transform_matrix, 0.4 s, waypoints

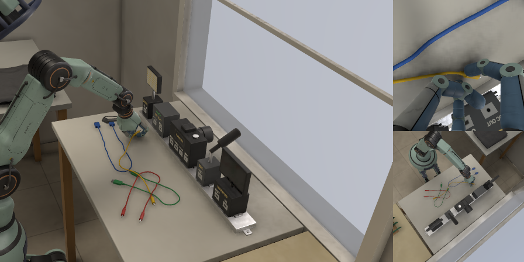R 505 265 1, 31 25 -92, 73 55 40, 27, tips 0 28 99, 16 9 133, -16 10 132. Base. Camera 25 -1316 1071, 37 77 -53, 92 -38 10
matrix: -0.607 0.730 0.314 0.505 0.795 0.553 0.248 0.265 0.008 0.401 -0.916 0.001; gripper: 0.027; thumb: 0.000 0.028 0.099; index: 0.016 0.009 0.133; middle: -0.016 0.010 0.132
base: 0.000 0.000 0.000

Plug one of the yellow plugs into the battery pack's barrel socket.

matrix: -0.606 0.730 0.316 0.505 0.796 0.553 0.248 0.265 0.007 0.401 -0.916 0.002; gripper: 0.018; thumb: 0.000 0.028 0.102; index: 0.009 0.005 0.134; middle: -0.009 0.006 0.134
